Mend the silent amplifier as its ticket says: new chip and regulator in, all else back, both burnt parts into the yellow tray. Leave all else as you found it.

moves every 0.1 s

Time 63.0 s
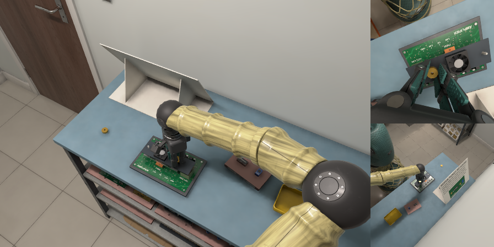C553 R485724390501600500452500588021e561621308

R499500500500446501500
R499500500500447501500e513520503
R499500500499448501500
R499500500499448500500e511519503
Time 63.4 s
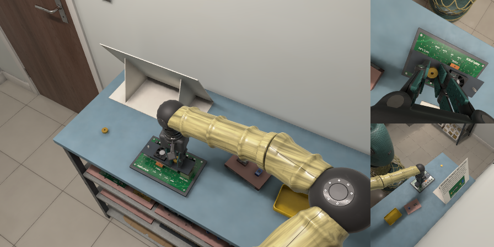C553 R485724390500600500407500537021e567629309

R499500500500448500500
R499500500500449501500e510518502
R499500500500463501500
R499500500500484501500
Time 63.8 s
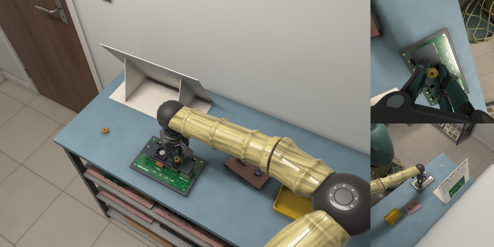C553 R485724390500600500406500466021e570636310

hold
hold
R499500500500509500508
R500500500500520500500
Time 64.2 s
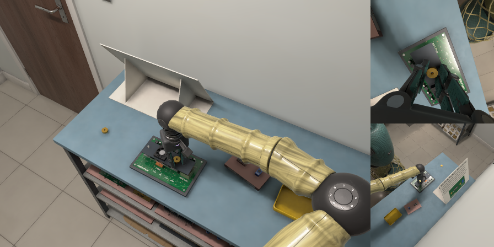C553 R485724390500600500403500474030e570636310

R500499500500535500500e496491498
R499499500500546500500
R499500500500551500500e491484498
R499500500500552500500
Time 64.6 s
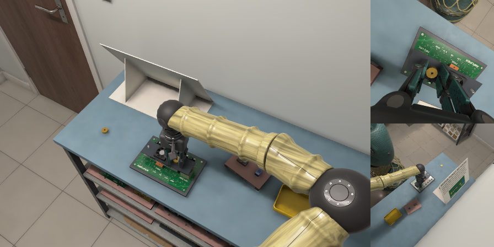C553 R485724390500600500409500541029e567630309

R500500499500553500500e490482497
R500499499500553499500
R500500500500553499500e487481497
R499499500501554500500
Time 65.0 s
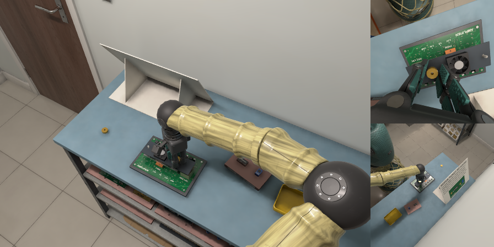C553 R485724390500600500467500594029e562622308

R500499500501555500500e484479496
R500499500500555499500
R499500500500554499500e479477498
R499500500500554500500
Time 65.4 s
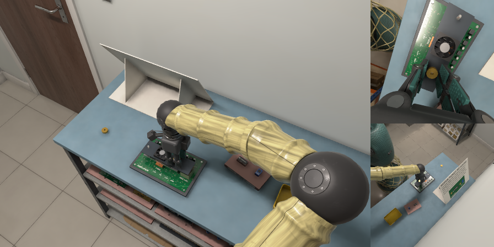C553 R485724390500600500547500588029e554612307

R500500499500555500500
R500499500500556499500e471473496
R499499500501557499500
R499500500501558499500e465473496
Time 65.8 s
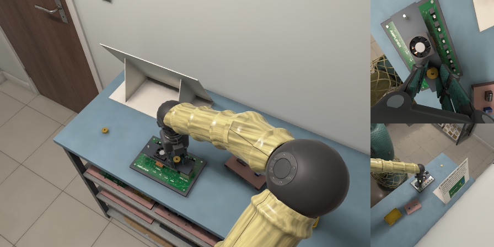C553 R485724390500600500598500522029e541600306

R500499500500558500500
R500499500500557500500
R500500500500558499500e454475498
R499500499500557499500
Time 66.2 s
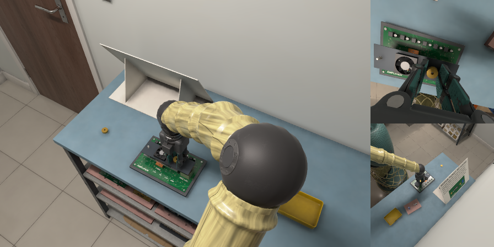C553 R485724390500600500579500439029e523589305

R500500500500557500500
R500499500500558500500e451483498
R499499500500558499500
R500500500500558499500e449489500
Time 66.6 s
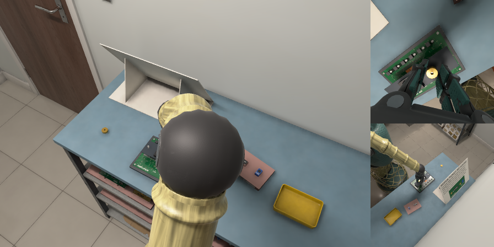C553 R485724390500600499504499400029e501582305

R500500500501558499500
R500500500501557499500e449495500
R499500499500551500500
R500499500500531500500
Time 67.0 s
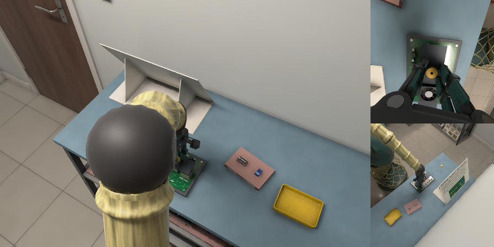C553 R485724390500600500432500427029e480580306

hold
R500500500
hold
hold
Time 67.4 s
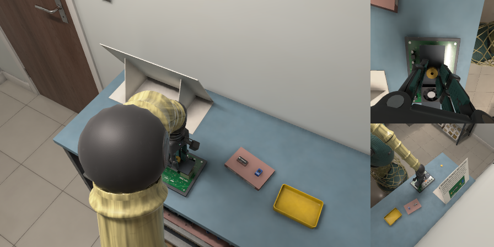C553 R485724390500600500429500429029e477580306

R500500500500499500490
R500500500500498500500
R500500500500493500500
R500500499500474500500
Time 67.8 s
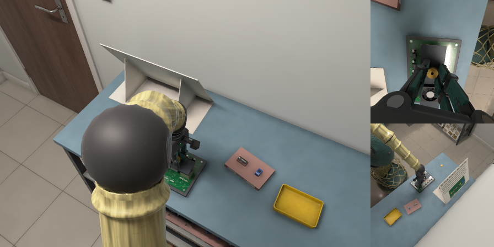C553 R485724390500600500433500426023e478580306

R500500499500455500500e542501499
R500500499500447501500
R500500499499445501500
R500500500499444501500e554511500
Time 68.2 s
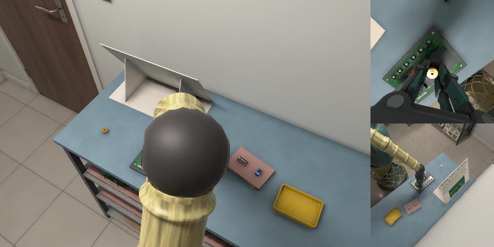C553 R485724390501600500511500401023e496581305

R499500500499445501500
R500499500499445501500e553516501
R499499500500445501500
R499499500500446501500e550521501
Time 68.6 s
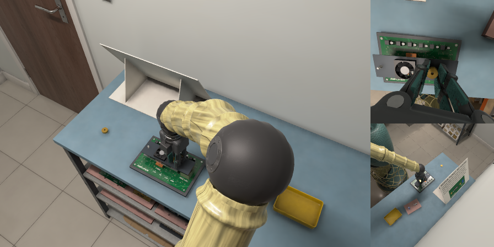C553 R485724390501600500581500441021e518587305

R499499500500446501500
R499499500499445501500e546525503
R499499500499446501500
R500499500500445501500e540528503
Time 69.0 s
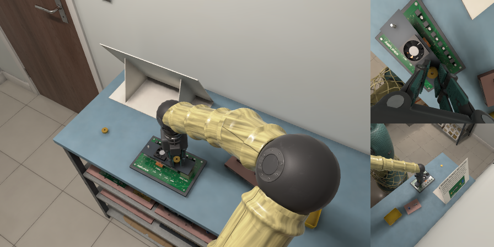C553 R485724390501600500598499520021e536597306

R499499500500445501500
R500499500499446501500e534528503
R499499500499445501500
R499499500500445501500e528527503
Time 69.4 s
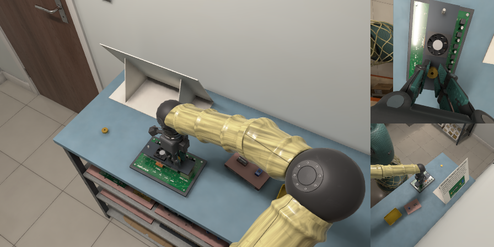C553 R485723390501600500551500586021e551609307

R499499500500445501500
R500499500499446501500e522526503
R499499500499446501500
R499500500500446501500e518524503
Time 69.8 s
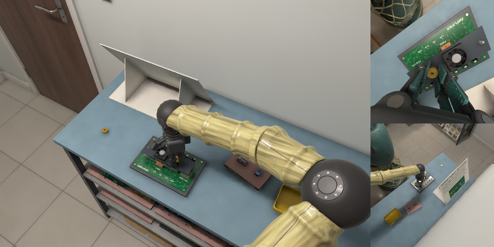C553 R485723390500600500471500596021e560620308

R499499500500445501500
R499499500500446501500e514521503
R499499500500447500500
R500499500500448500500e511519503
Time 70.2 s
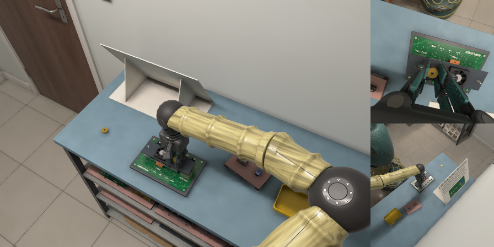C553 R485723390501600500411500546021e566628309

R500499500499448501500
R500499500499448501500e510518502
R499499500500448500500
R499499500500463500500
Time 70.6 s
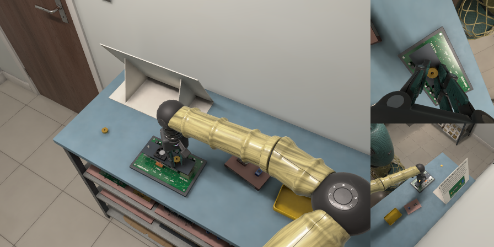C553 R485723390500600500404500472021e570636310

hold
R500500500500497500500
hold
hold
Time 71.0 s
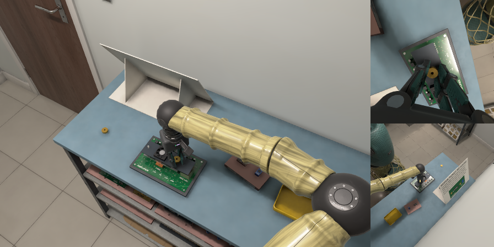C553 R485723390500600500406500465021e570636310

R500500500500509500508e501501500
R500500500500520500500
R499500500500534500500
R499499500500546500500e493486498
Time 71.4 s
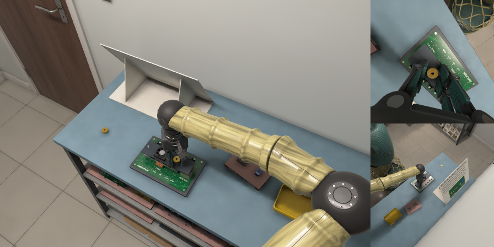C553 R485723390500600500400500503029e569634310

R499499500501552500500
R500500499500553500500e491484497
R499500500500552500500
R499499500500552499500e488482497
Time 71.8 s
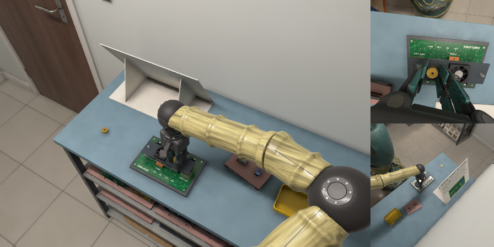C553 R485723390500600500432500574029e565627309

R499499500500553499500
R500499500501554500500e486480497
R500500500501554500500
R500500499500555500500e482478497
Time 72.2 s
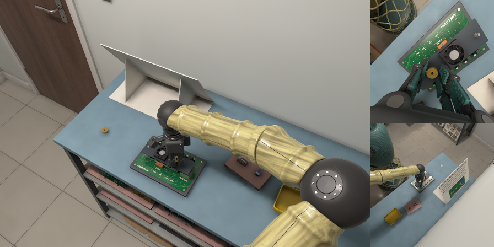C553 R485723390500600500497500600029e559618307

R499499500500555499500
R499499500500555499500e478476497
R500500500500556500500
R500500500500556500500e473474496
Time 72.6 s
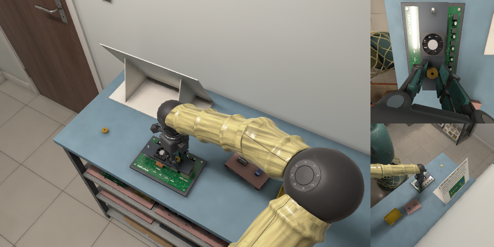C553 R485724390500600500572500569029e549608306

R500499500500557499500
R499499499500557499500e466473496
R499500500501558499500
R500500500501558500500e460474497
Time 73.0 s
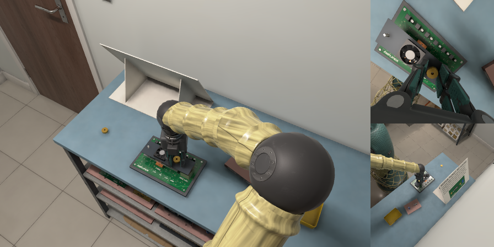C553 R485724390500600500598500479029e534596305

R500499500500558500500
R500499499500558500500e455478498
R499500500500557499500
R499500500500558499500e450483499
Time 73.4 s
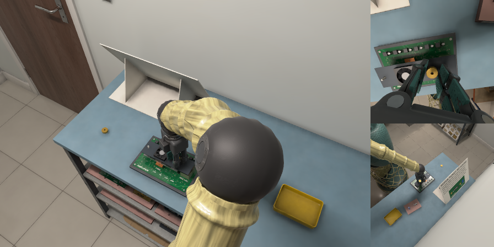C553 R485724390500600500546500411029e514585305

R500500500500558499500
R500500500500557500500
R500499500501557500500e449491500
R500499500501557499500
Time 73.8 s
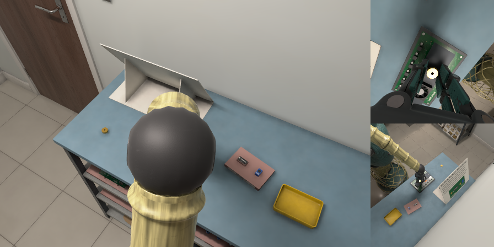C553 R485723390500600500461500408029e492580305

R500500499500552499500e453497501
R499500500500531500500
R500500500500510500500
R501500500
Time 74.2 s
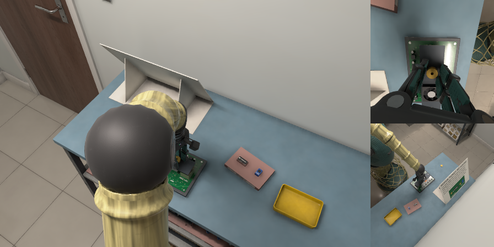C553 R485723390500600500429500430029e479579305

hold
hold
R500500500500499500490
R500500500500498500500
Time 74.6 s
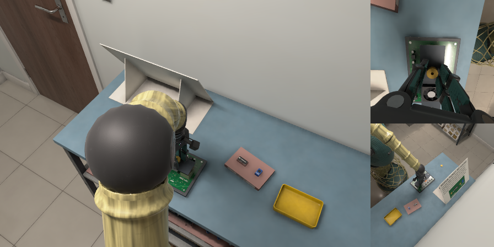C553 R485723390500600500430500429024e479579306

R499500500500493500500
R499500500500474500500
R500500499500455500500e542502499
R500499499500447501500
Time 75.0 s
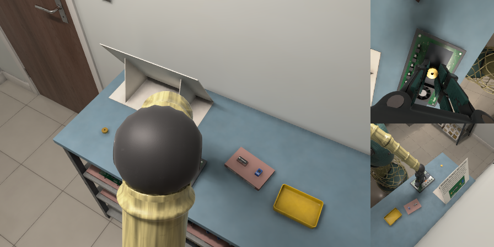C553 R485723390501600500469501405022e488580305

R500499500499445501500
R499499500499445501500e553512500
R499499500500445501500
R500499500500445501500e553517500
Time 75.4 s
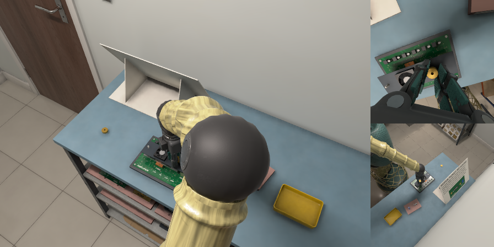C553 R485723390501600500550500414022e509584304

R499499500499445501500
R499499500499445501500
R499499500500446501500e548524502
R499499500500446501500
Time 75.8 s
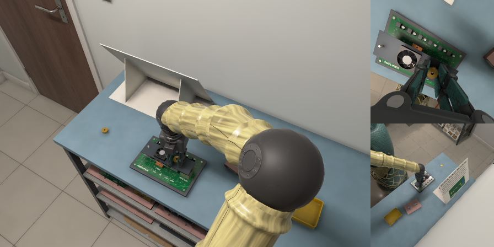C553 R485723390501600500598499479021e530593305

R500499500499446501500
R499499500499445501500e539528503
R499499500499445501500
R500500500500445501500e533529503
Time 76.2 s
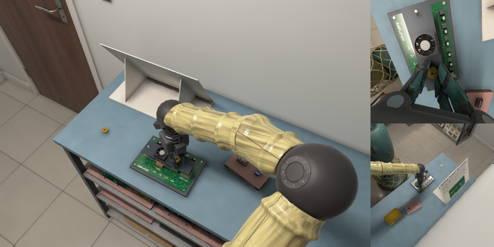C553 R485723390501600500582499558021e545604306

R499500500500446501500
R499500500499445501500e527527504
R499499500499445501500
R500499500500445501500e522526503
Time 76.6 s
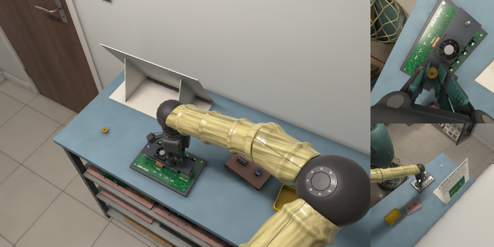C553 R485723390501600500512500599021e557615307

R499499500500446501500
R499499500499446501500e517523503
R499499500499445501500
R499499500500446500500e514521503
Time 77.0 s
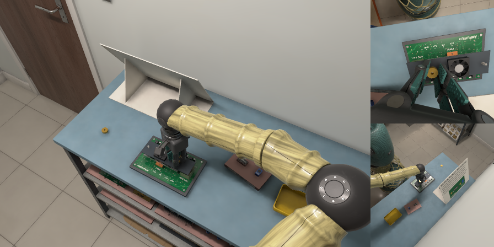C553 R485723390500600500435500576021e564625309

R499499500500447500500
R499499500500448501500
R500498500499448501500e511518502
R500498500499448500500
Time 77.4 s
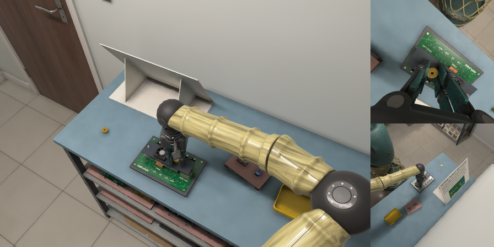C553 R485722390500600500400500508021e569633310

R500499500500449500500e508517502
R499499500500463500500
R500499499500484500500
hold
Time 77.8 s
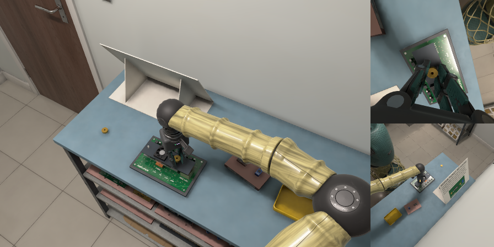C553 R485722390500600500406501465021e571637310

R499500500
hold
hold
R502492498500504500500
R507485496500510500500
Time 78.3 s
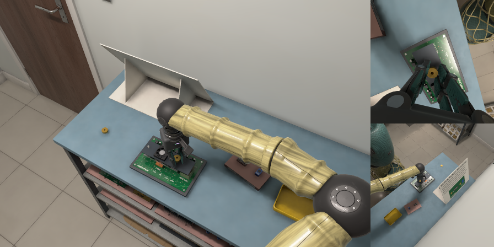C553 R486721390500600500405500468021e571637309

R518488490500522500500
R528497485500533500500e518498473
R532504483500541500500e520501471
R531508483500545500500e517500472
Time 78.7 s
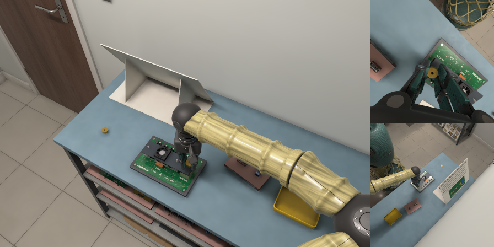C553 R498720383500600500402500521021e577635299

R528509485500546500500e514499474
R527509485500547499500e512500476
R527509486500547499500e511500477
R526511486500546500500e511501477
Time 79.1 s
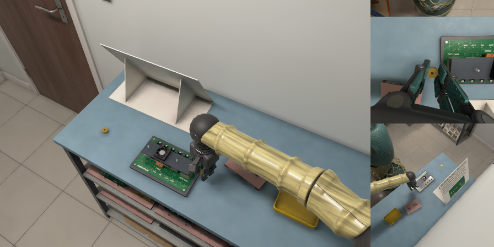C553 R510724376500600500440500580021e583636287

R527513486500546500500e511502476
R528515485500546499500e511505477
R526521486500543499500e511508481
R522525488500537500500
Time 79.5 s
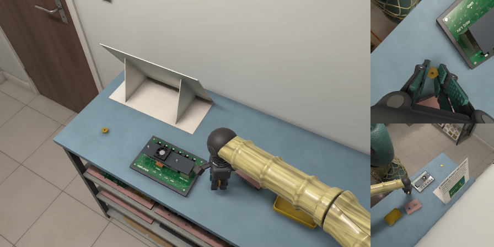C553 R521732370500600501501499600021e588638277

R514523492500524500500
R506517496499510500500
R501510499499503499500
R500505500
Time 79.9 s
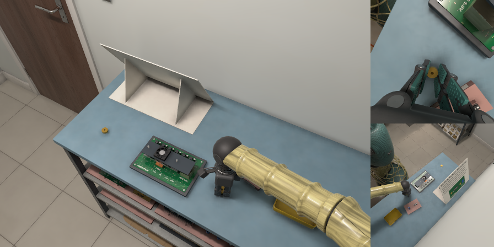C553 R524739368500600500518500598021e589640276

hold
hold
hold
hold
R499500500500500500511
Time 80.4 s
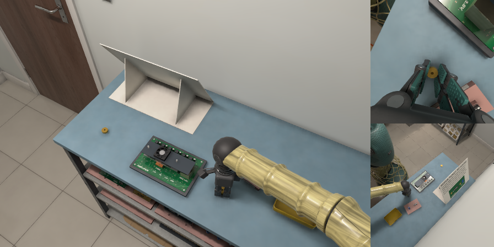C553 R524740368500600500517500598021e589640276

hold
hold
hold
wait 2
R499488500500502500500
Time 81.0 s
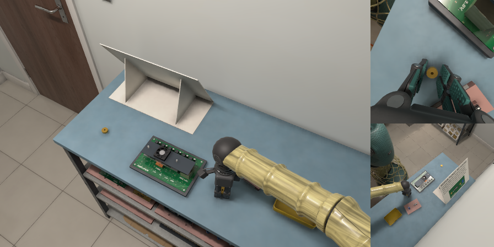C553 R524740368500600500517500598032e589640276

R497475501501506500525e498493494
R488466506501517500500e492484500
R477465511500529500500e482473512
R467473518499538499500e473466524
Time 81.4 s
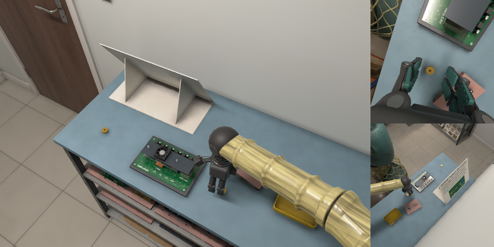C553 R521729370500600501535500594058e585633277

R460482521500544500500e465464532
R458489522500547500500e461465534
R460492521500548500500e459467532
R459494521501548500500e456469531
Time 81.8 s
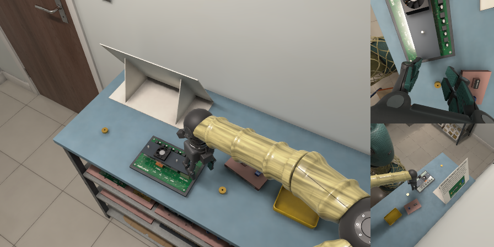C553 R502721380500600499590500543057e569617292

R457494522501549500500e452469530
R455494523501549500500e447470530
R454494525501546500500e445473529
R458496522501536501500
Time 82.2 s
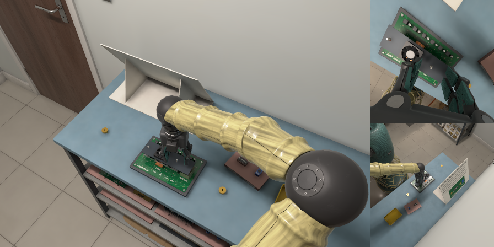C553 R483718391501600500596499473057e546604306

R464499518501525501500
R476502513501514500500
R488504507500505500500
R496503502
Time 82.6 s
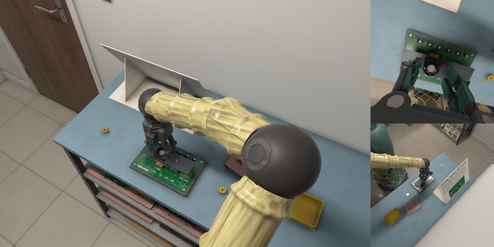C553 R472719397501600500587499450057e533600313

hold
R500499500
hold
hold
